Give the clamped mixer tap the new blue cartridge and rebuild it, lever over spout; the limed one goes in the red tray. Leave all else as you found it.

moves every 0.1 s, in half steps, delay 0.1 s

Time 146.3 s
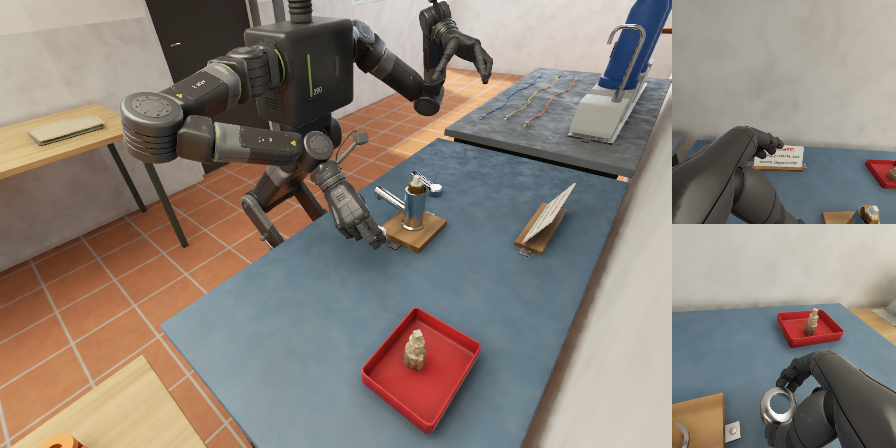C537 R515612395546588509520500402042t515519624i524575625m507576625r490540561l479540555e416547393 L575554474471567432413511548096t515512623i521394624m504394625r487393622l472396602e579593558

R558422556500486500500t502525494i498485497m499488497l500500498e561470485
R559424558500486500500t502521495i498487497m499490498r500501497l500501498e565466485
R562424557500486500500l500501498
R562426557498488499500t502520496i498487498m500491498
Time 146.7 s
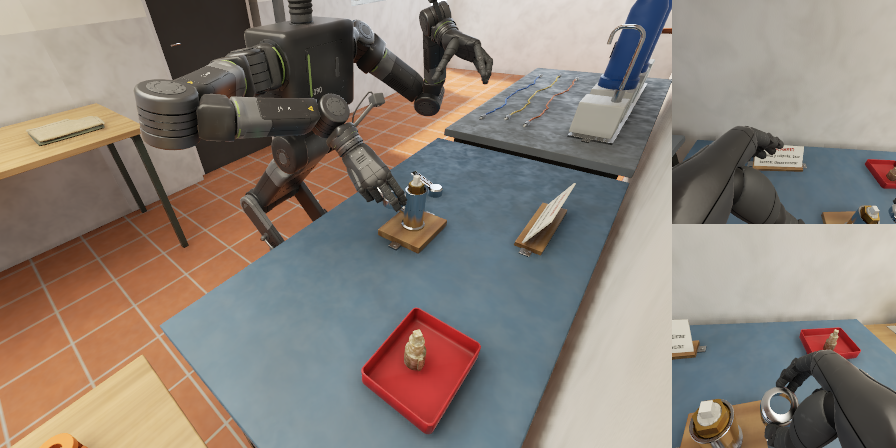C537 R525599405545588513528500404042t515518624i524575625m506576625r490540558l479540553e427540390 L575554474471567432413511548096t515512623i521394624m504394625r487393622l472396602e579593558

R560428556498488499500t502522495m500490498r499501499l500501499
R550454549500490500500t502525494i499486497m500489497l500501499
R539494537500492500500t502528493i499484497m500488497r499501499
R524518522501494498500t502529492i498483496m500487496r500501499
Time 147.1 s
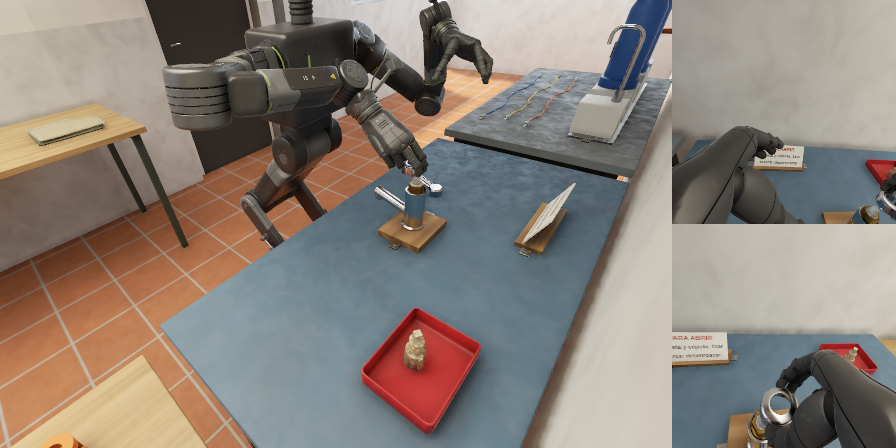C537 R538585417544588516536499407042t515518624i524575625m506576625r490542557l478542551e442534389 L575554474471567432413511548096t515512623i521394624m504394625r487393622l472396602e579593557

R510516509
hold
hold
hold
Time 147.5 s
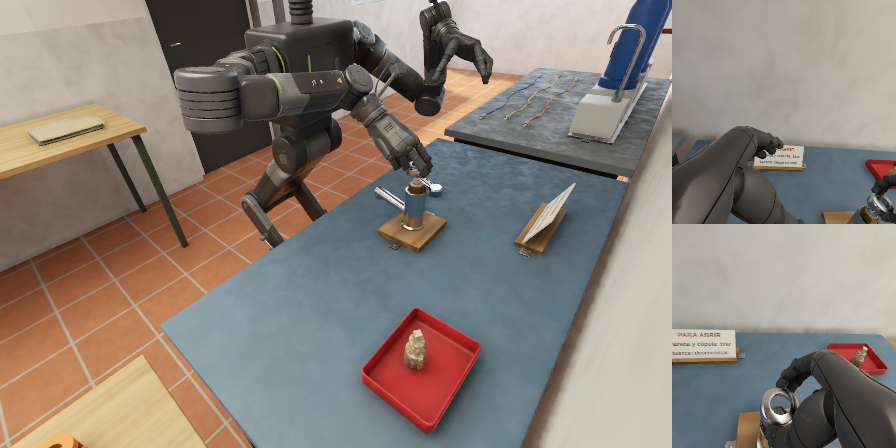C537 R540588419544588517538499408042t514518624i524575625m507575625r490542556l478542551e446535389 L575554474471567432413511548096t515512623i521394624m504394625r487393622l472396602e579593557

Rt502522496i499487498m500491498r500501500
Rt502521496i499488498
hold
R498500499
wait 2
